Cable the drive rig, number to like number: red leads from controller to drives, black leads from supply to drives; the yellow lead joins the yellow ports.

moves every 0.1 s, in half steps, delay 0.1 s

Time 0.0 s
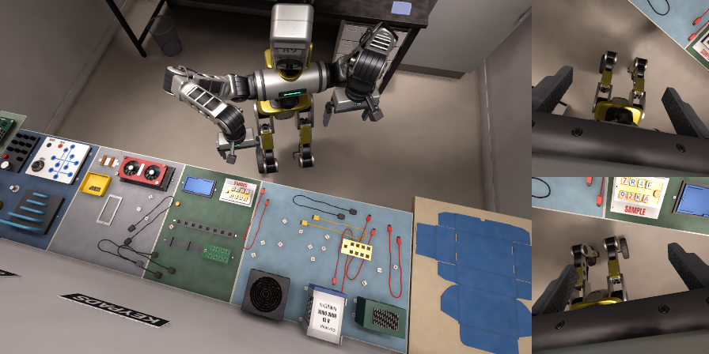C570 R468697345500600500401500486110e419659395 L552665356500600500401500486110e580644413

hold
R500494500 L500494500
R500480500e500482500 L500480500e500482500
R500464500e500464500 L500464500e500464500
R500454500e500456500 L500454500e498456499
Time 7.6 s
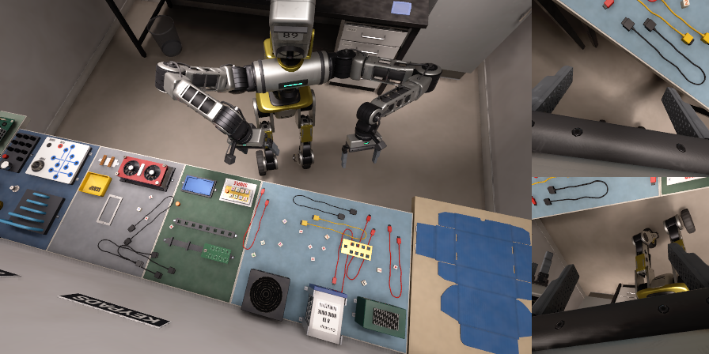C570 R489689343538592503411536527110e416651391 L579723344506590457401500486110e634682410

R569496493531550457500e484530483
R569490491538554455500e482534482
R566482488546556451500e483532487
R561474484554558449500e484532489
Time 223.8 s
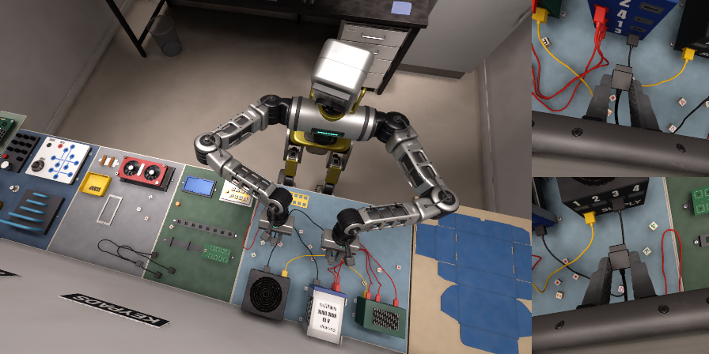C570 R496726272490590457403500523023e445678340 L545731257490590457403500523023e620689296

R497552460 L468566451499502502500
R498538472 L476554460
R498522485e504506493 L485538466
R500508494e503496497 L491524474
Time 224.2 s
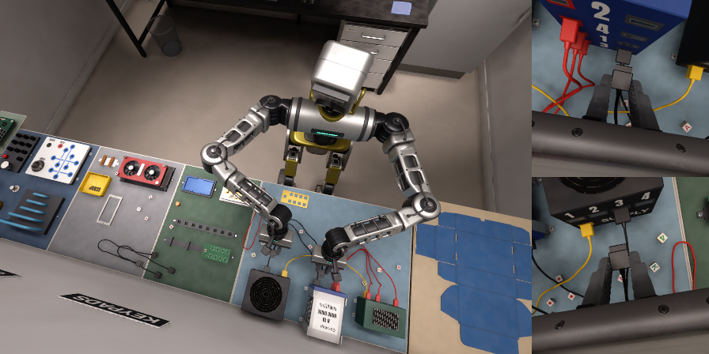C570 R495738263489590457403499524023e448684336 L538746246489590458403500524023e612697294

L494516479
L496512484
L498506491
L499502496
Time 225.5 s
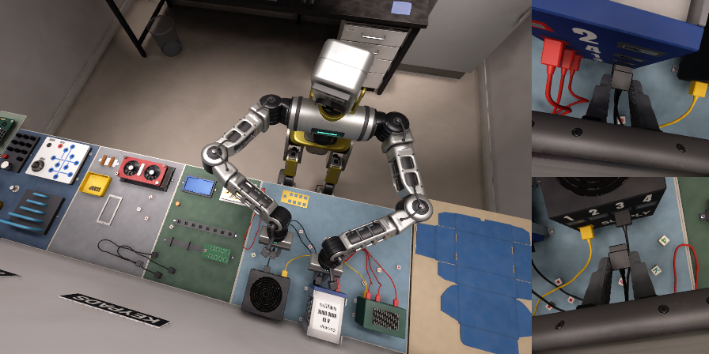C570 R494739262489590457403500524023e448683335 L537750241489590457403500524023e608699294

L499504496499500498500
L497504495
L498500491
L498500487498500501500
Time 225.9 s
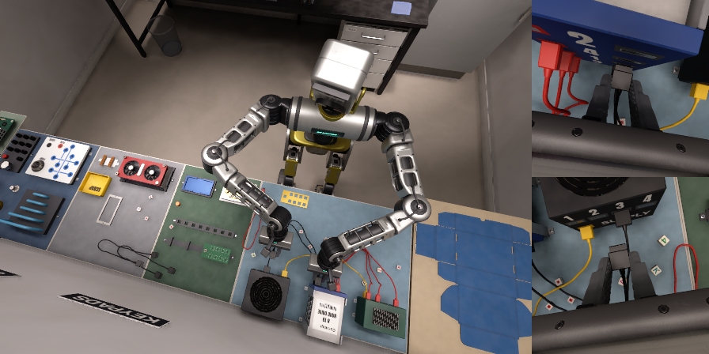C570 R494739262489590457403500524023e448683335 L536751240490590457403501524023e607699294

L497500480495500503500
L495500474493500502500
L493500467491500502500
L492500464491500504500
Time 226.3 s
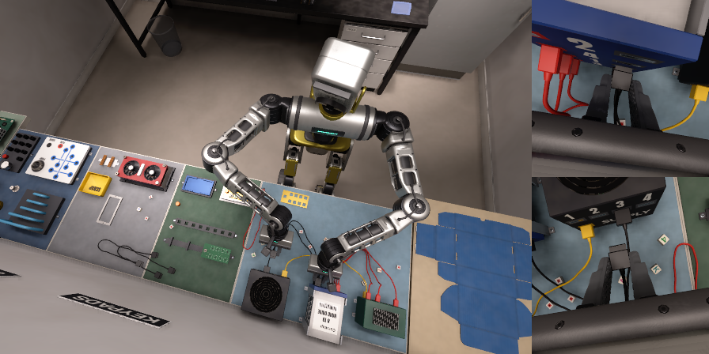C570 R495738263489589457403500524023e448683335 L536751239490590457403501524023e606700294

L491500466
L494500471
L493500473491500504500
hold
hold
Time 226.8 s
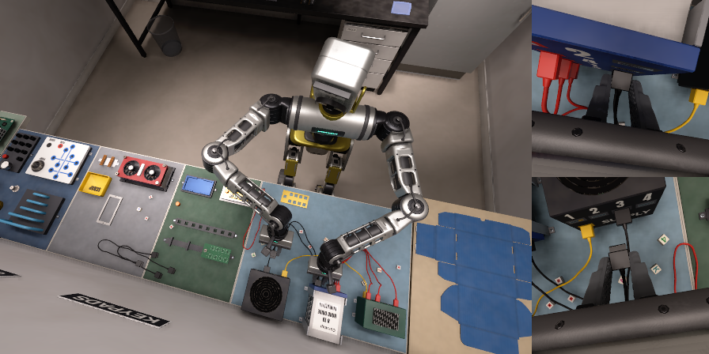C570 R495738263489589457403500524023e448683335 L536751238490590457403501524023e605700294

L493500469
L491500466
hold
L491500466488500505500
hold
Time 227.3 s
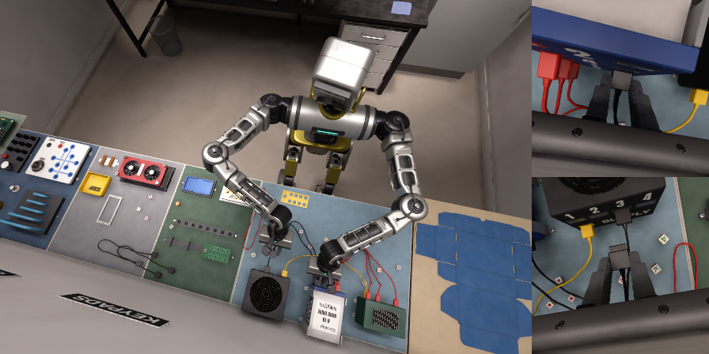C570 R495738263489589456403500524023e448683335 L536751238491590457403501524023e605700294

hold
L495500476493500504500
L496500484495500503500
L498500493499500502500
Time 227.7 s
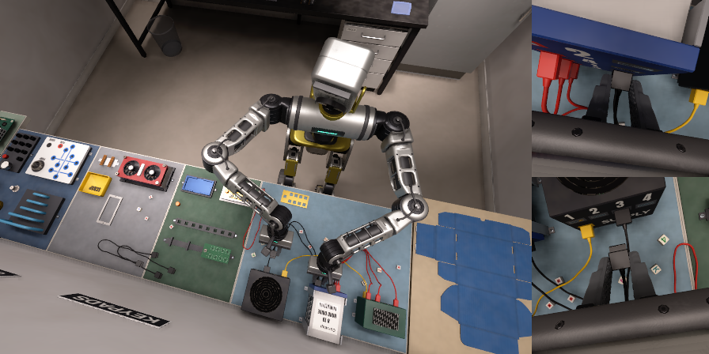C570 R495738263489589457403500524023e448683335 L536751238490590456403501524023e605700294

L499498502
L499498502499500502500
R500500500
hold
hold
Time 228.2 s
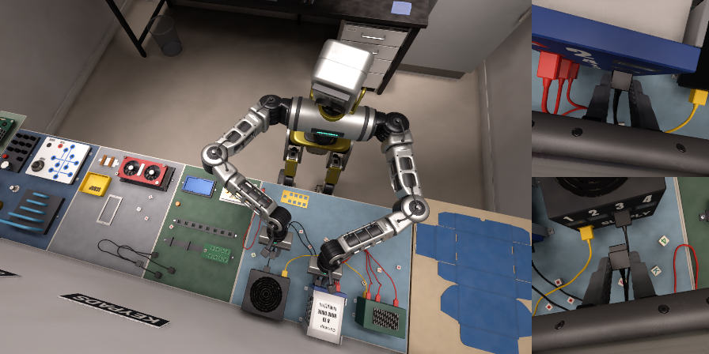C570 R494739262489590457403500524023e448683335 L536751238490590457403501524023e606700294

L499498502502500501510
L499498502502500501505
hold
L502500501
hold
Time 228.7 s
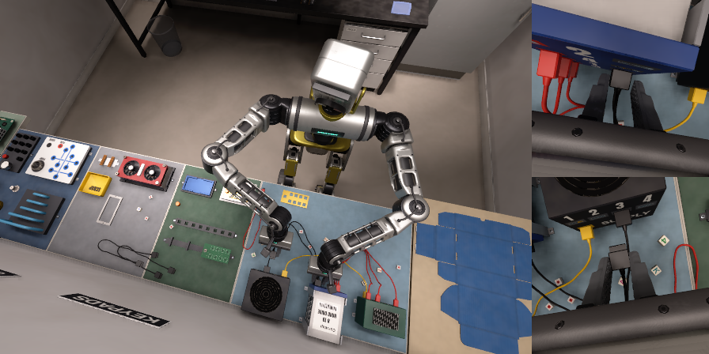C570 R494739262489590457403500524023e448683335 L536751238490590457403500524028e606700294

hold
hold
L501492504
L502480509
L511468514
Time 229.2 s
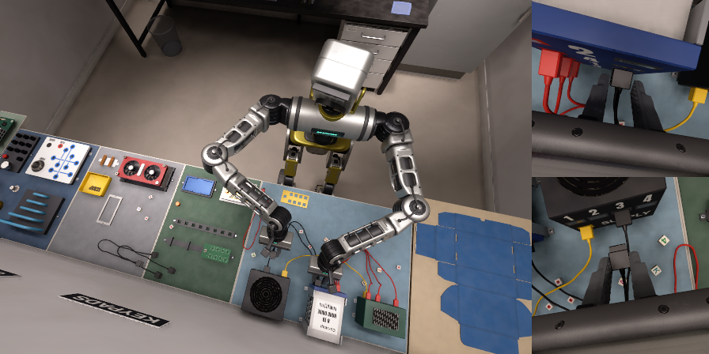C570 R494739262489590457403500524023e448683335 L536750239490590457403500524028e607700294

Re500500500 L525462516e530474503
L548456520
L570452523
R507502496 L578452527
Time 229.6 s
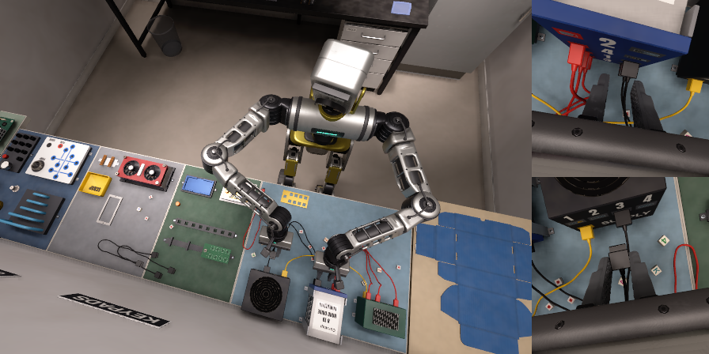C570 R494739262489590457403500524023e448683335 L542742242490590457403500524028e614695294

R516508488 L576456531
R537522473 L565462540
R557532461 L554470549
R554534458 L542478548501498498500
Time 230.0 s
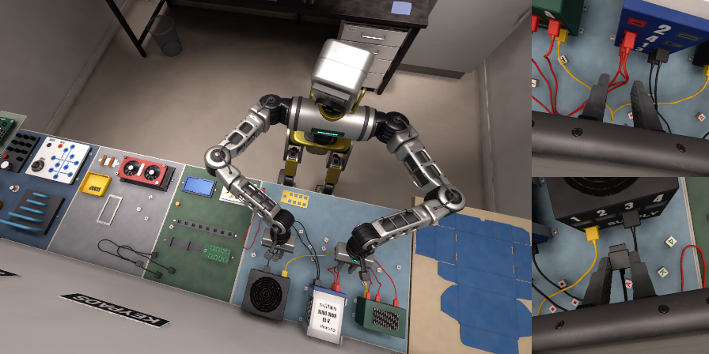C570 R499741259489590457403500524023e452685332 L558732249489590457403500524028e631692299

R538530461 L534484539e536488519
R515524469 L524488532e530486517
R501518475 L520490525e521494513
R495514482 L514492517e514498508
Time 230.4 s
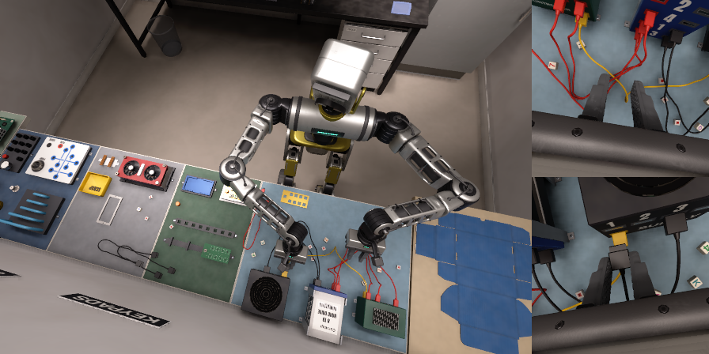C570 R507748251489590457403500524023e463689325 L566728258490590457403501523028e639689303

R496510486 L509496511
L505498506500498500500
hold
R500500500
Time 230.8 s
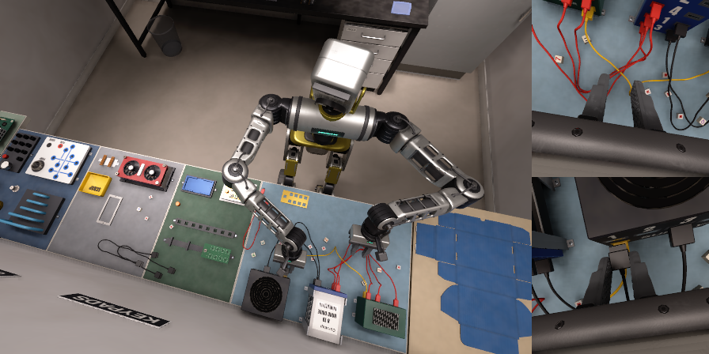C570 R506750248489590457403500524023e464691324 L568727261491590457403501522028e642689305

L500500500
hold
R499498498
hold
R499496496501502498500
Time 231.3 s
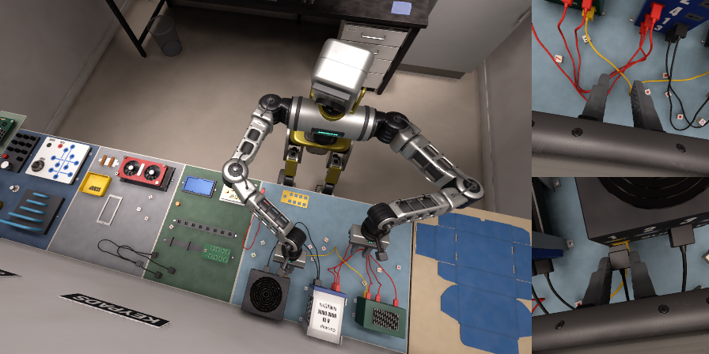C570 R506750248489590457403500524023e464691324 L568727261491590457403501522028e642689305

R498496493
R496498491498500499500
R496500486
R495500482496500501500
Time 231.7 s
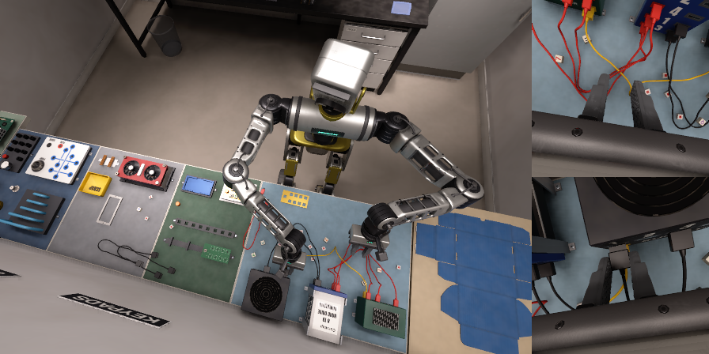C570 R506749246490590457403501524023e464691324 L568727261491590457403501522028e642689305

R493500475493500502500
R491500468491500502500
R489500468491500502500
R489500472
